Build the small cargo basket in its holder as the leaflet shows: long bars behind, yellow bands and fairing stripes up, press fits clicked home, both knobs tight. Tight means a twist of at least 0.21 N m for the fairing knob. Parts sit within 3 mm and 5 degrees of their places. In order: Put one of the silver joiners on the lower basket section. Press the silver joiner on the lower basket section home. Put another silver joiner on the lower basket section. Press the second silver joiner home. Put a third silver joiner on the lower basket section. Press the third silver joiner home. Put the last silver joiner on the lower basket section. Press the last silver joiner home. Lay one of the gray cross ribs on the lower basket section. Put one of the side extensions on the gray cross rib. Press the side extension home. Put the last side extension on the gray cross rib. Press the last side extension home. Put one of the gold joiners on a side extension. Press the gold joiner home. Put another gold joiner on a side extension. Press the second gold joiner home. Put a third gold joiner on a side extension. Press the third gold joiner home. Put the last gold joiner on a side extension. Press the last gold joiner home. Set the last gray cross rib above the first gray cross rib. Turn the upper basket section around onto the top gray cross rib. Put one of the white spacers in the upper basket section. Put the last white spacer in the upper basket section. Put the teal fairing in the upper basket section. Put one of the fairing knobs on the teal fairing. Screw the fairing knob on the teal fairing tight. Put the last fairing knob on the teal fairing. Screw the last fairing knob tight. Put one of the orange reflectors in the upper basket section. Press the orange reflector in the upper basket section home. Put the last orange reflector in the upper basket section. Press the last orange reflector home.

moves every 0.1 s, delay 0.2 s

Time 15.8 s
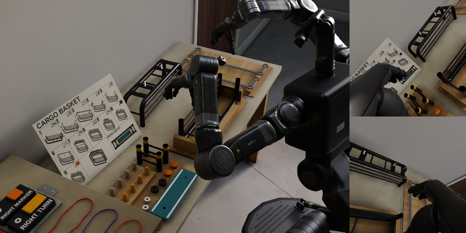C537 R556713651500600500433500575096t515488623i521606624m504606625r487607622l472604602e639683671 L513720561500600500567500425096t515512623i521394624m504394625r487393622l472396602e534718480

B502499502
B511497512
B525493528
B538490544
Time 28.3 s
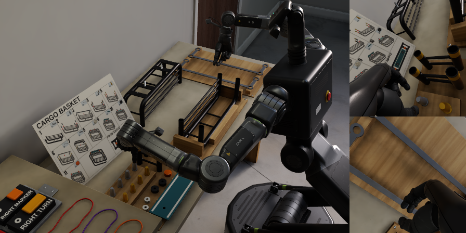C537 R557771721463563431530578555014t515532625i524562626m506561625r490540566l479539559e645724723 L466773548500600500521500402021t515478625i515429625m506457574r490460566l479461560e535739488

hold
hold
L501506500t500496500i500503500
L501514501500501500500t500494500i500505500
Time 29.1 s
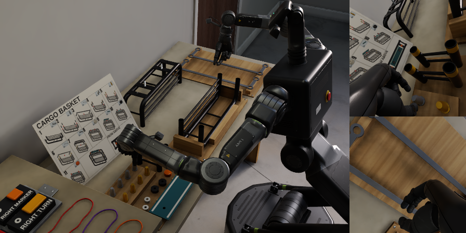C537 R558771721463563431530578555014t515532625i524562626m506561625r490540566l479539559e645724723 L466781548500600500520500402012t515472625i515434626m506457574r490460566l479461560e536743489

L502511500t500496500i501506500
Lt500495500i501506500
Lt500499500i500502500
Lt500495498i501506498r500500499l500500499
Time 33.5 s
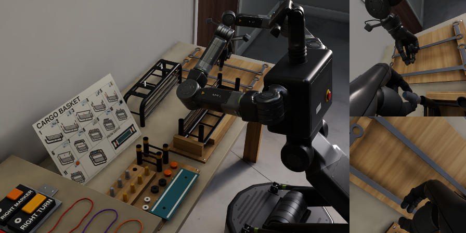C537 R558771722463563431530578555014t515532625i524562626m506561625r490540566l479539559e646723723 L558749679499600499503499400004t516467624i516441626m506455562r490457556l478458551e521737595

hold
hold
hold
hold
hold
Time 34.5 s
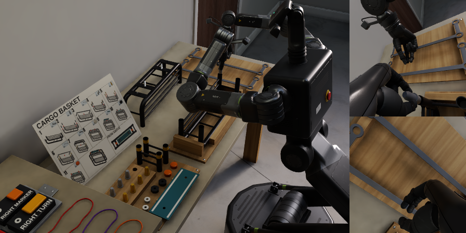C537 R558771722463563431530578555014t515532625i524562626m506561625r490540566l479539559e646723723 L558752678500600500503500400004t516467624i516441626m506455562r490457556l478458551e521739595

L500509499502500500500
L500514499
L500514499
L500510499
hold
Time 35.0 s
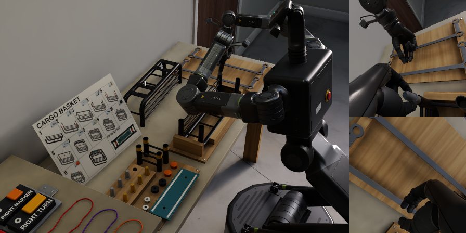C537 R558771722463563431530578555014t515532625i524562626m506561625r490540566l479539559e646723723 L558756679500600501503501400004t516467624i516441626m506455562r490457556l478458551e521743593

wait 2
Lt501493498i501507498
Lt500501500i500501500
Li500499500
Lt500501500i500498500
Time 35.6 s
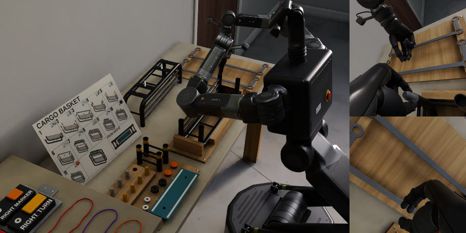C537 R558771722463563431530578555014t515532625i524562626m506561625r490540566l479539559e646723723 L558758679500600501503501400005t516467624i516440626m506455562r490457556l478458551e522744593

Lt500502500i500498500
Lt500503500i499498500
Lt500507500i500493500m500501504r500500503l500501501
Lt499505500i499494500r500501503l500502505
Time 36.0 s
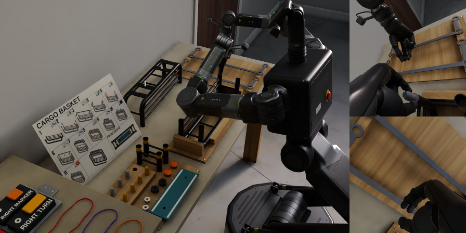C537 R558771722463563431530578555014t515532625i524562626m506561625r490540566l479539559e646723723 L558758679500600501503501400008t516469625i516438626m506455562r490457556l478458551e522744593

Lm500501508r500502507l500501504
Lm500500504r500501504l500501503
Li500500499m500500503r500500504l500500502
Lm500500502r500500502
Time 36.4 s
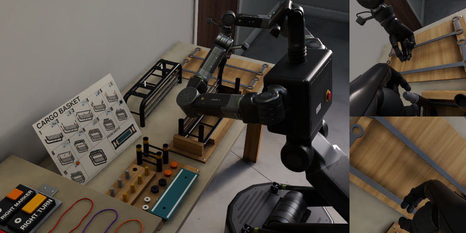C537 R558771722463563431530578555014t515532625i524562626m506561625r490540566l479539559e646723723 L558758679500600501503501400016t515475625i515431626m506457569r490459561l478460555e522744593

Lr500500502l501500502
Lm500500502r500500502
L500495498m500500502l500500502
L500487498m500500502r500500502l500500502
L500479501499500500500m500500502r500501501
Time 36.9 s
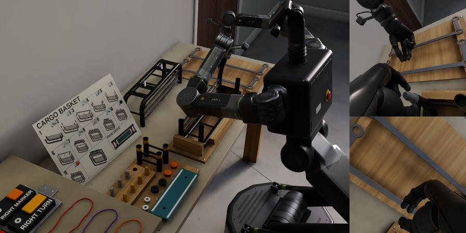C537 R558771722463563431530578555014t515532625i524562626m506561625r490540566l479539559e646723723 L558758679500600501503501400016t515475625i515431625m507457572r490459565l479460558e521743593

L500474506
L500481510499500500500
L500495513
L499507511
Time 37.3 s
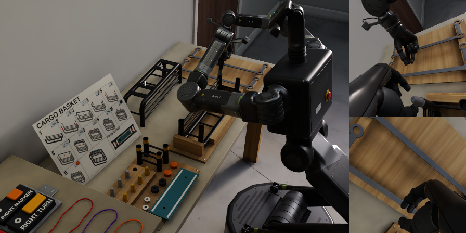C537 R558771722463563431530578555014t515532625i524562626m506561625r490540566l479539559e646723723 L558750681500600500503500400016t515475625i515431625m507457574r490460566l478460560e522738597

L500513505
L500512500
L500512499
L499506500t502498500
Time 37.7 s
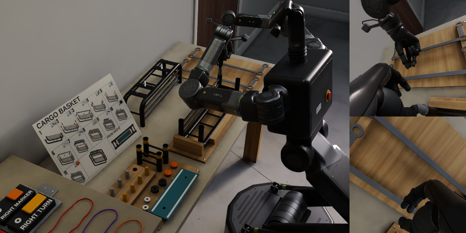C537 R558771721463563431530578555014t515532625i524562626m506561625r490540566l479539559e646723723 L558751684500600500503500400018t514477624i515431625m507457574r490460566l478460560e524738598

L499495500
L499490499t502497500
L500490498t501496500
Lt500499500
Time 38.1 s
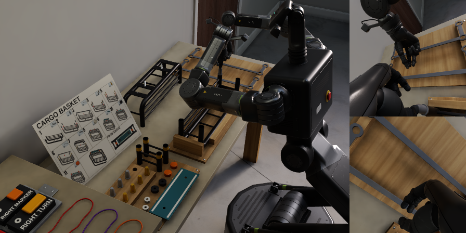C537 R558772722463563431530578555014t515532625i524562626m506561625r490540566l479539559e645724723 L558751684500600499503499400018t515477624i515431625m507457574r490460566l478460560e524738599

hold
hold
L498490496t500504500i500497500
L495483491
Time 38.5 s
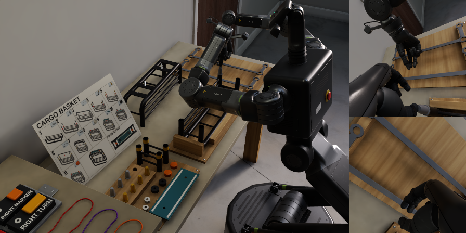C537 R558771722463563431530578555014t515532625i524562626m506561625r490540566l479539559e646723723 L558749684500600500503500400015t515475624i515431625m507457574r490460566l478460560e524737599

L486483477500499500500
L477491463
L470496453500498500500e476503459
L468498450e472496450
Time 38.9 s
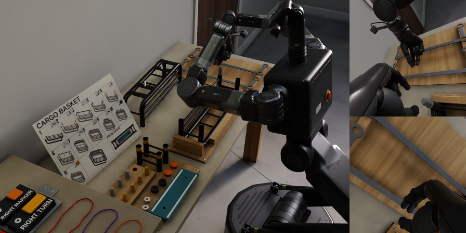C537 R558771722463563431530578555014t515532625i524562626m506561625r490540566l479539559e646723723 L553744677500600500504500400021t515478624i515428625m507457574r490460566l478460560e520736593

L468498449500498500500e475495447
L469498450e481500448
L469498450499498499500e486504448
L469499450
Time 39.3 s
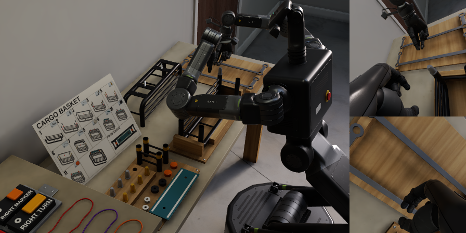C537 R558771722463563431530578555014t515532625i524562626m506561625r490540566l479539559e646723723 L540743657499600501507501400021t515478624i515428625m507457574r490460566l478460560e510735573

L468499449499498500500
L467498449
L468499450500499500500
L469499450500499500500
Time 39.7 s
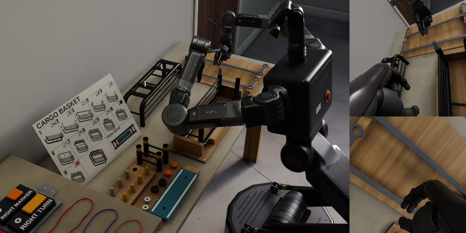C537 R558771722463563431530578555014t515532625i524562626m506561625r490540566l479539559e646723723 L527743638500600500509500400021t515478624i515428625m507457574r490460566l478460560e506737551

L468499450499498500500
L468498450499498500500
L468499450e514501452
L468499449500498500500e517500452
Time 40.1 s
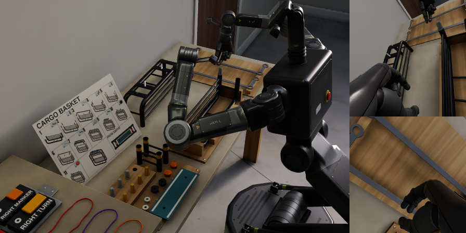C537 R558771722463563431530578555014t515532625i524562626m506561625r490540566l479539559e646723723 L514743618500600500511500401021t515478624i515428625m507457574r490460566l478460560e509738530

L468501450
L469502451500498500500
L468503450
L469504450499498500500
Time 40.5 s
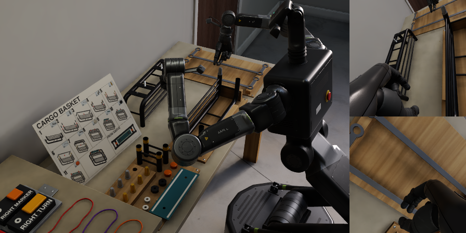C537 R558771721463563431530578555014t515532625i524562626m506561625r490540566l479539559e646723723 L501744599500600500513501401021t515478624i515428625m507457574r490460566l478460560e516737510

L469507451
L470509452500498500500
L469510451500498500500
L469510451
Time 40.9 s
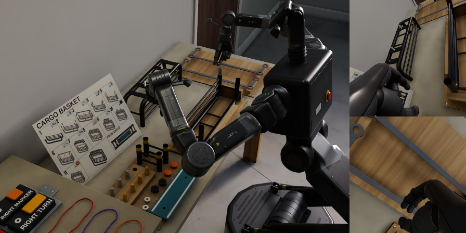C537 R558771721463563431530578555014t515532625i524562626m506561625r490540566l479539559e646723723 L488746579500600500515500401021t515478624i515428625m507457574r490460566l478460560e526731496

L469511451500499500500
L470511452500498500500
L470511452
L470511453499498501500
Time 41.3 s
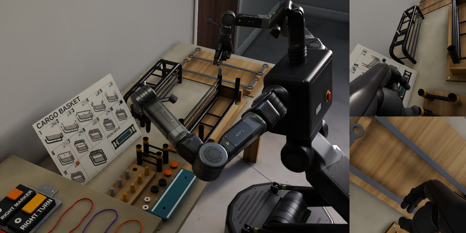C537 R558771721463563431530578555014t515532625i524562626m506561625r490540566l479539559e645723723 L476751560501600501518501402021t515478624i515428625m507457574r490460566l478460560e533724487

L471516454
L474521457
L480530467500499500500
L488536479
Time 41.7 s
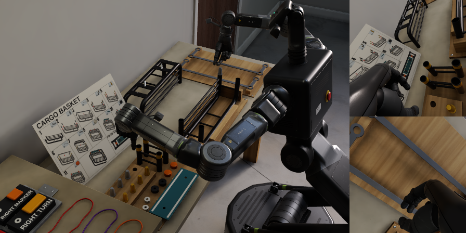C537 R558771721463563431530578555014t515532625i524562626m506561625r490540566l479539559e645723723 L463758542500600500519500402021t515478624i515428625m507457574r490460566l478460560e534723486

L495535490499499500500
L499527496
L501514500
L501505500
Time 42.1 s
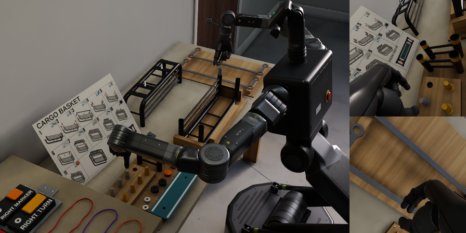C537 R557771721463563431530578555014t515532625i524562626m506561625r490540566l479539559e645723723 L460771536500600500521500402021t515478624i515428625m507457574r490460566l478460560e534725487

hold
hold
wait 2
L502498502
hold
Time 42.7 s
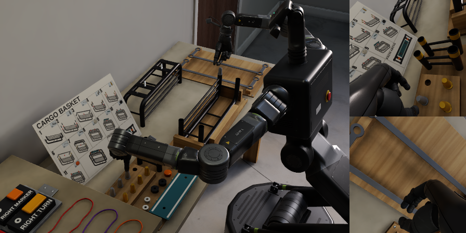C537 R557771721463563431530578555014t515532625i524562626m506561625r490540566l479539559e645723723 L460773536500600500521500402021t515478624i515428625m507457574r490460566l478460560e534726487

hold
hold
L502506500t500494500i500504500
L502514500
L502522501t500494500i500504500
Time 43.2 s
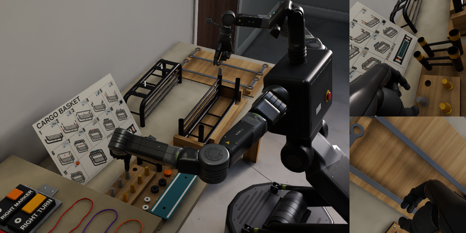C537 R557771721463563431530578555014t515532625i524562626m506561625r490540566l479539559e645723723 L460773537500600500521500402021t515478624i515428625m507457574r490460566l478460560e534725486

L501526501t500495500i500504500
L501525500t500496500i500504500e500503501
L501520500t500496500i500504500e500503501
L501509499t500496500i500504500
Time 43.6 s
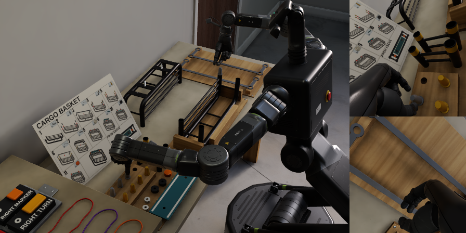C537 R557771721463563431530578555014t515532625i524562626m506561625r490540566l479539559e645723723 L460782537500600500521500402011t516471624i515434625m507457574r490460566l478460560e534728487

Lt499496500i500504500
Lt499495500i500504500
Lt500498499i500502499
Lt501494498i501506498m500500499r500500499l501500499
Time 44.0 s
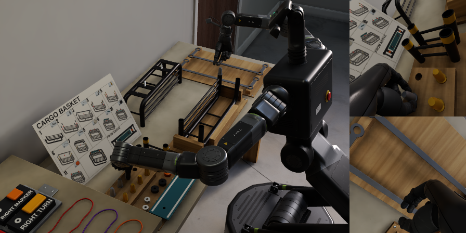C537 R557771721463563431530578555014t515532625i524562626m506561625r490540566l479539559e645723723 L460786537500600500521500402005t515467625i515437626m507457574r490460566l478460560e534728487

Lt502489496i502511496m500500497r500500497l501500497
Lt502488496i502512496
Lt501488496m500500497r500500497
Lm500500497r500500497l500500498
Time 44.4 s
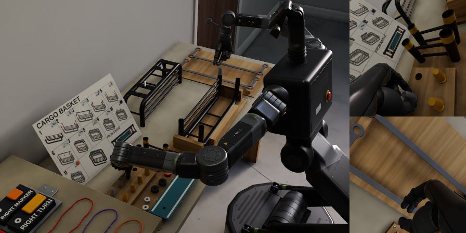C537 R557771721463563431530578555014t515532625i524562626m506561625r490540566l479539559e645723723 L460786537500600500521500402003t515466624i516439625m507457572r490460564l479460558e534728487

L501493500m500500497l500500498
L501483500m500500497r500500497l500500498
L501470501m500500497r500500497l500499498
L502459501
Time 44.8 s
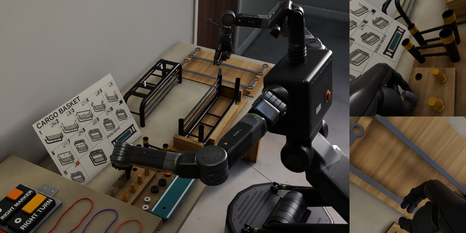C537 R557771721463563431530578555014t515532625i524562626m506561625r490540566l479539559e645723723 L460785537500600500521500402003t515465624i516439625m507457568r490460561l479460555e534727487

L503453502m500500497r500499498l500499498
L506450505
L513453513500501500500
L521457522m500499498r499499499l500499498
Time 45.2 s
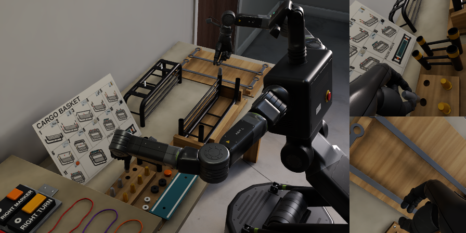C537 R557771721463563431530578555014t515532625i524562626m506561625r490540566l479539559e645723723 L461769537500600500521500402003t515465624i516439625m507457565r491460558l478459553e534723486

L529467531500501500500
L535476538500501500500
L539486543t502489497m500499500r500499499
L540491545501502500500
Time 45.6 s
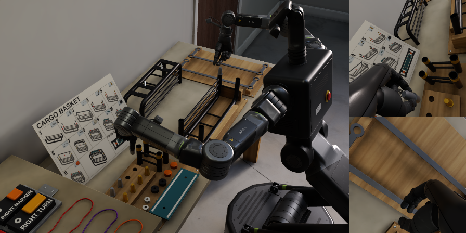C537 R557771721463563431530578555014t515532625i524562626m506561625r490540566l479539559e645723723 L469754547500600500520500402003t515465624i516439625m507456563r490459557l478458551e537718484

L541493546501502500500
L541493545501502500500
L541493545
L541493545500502500500
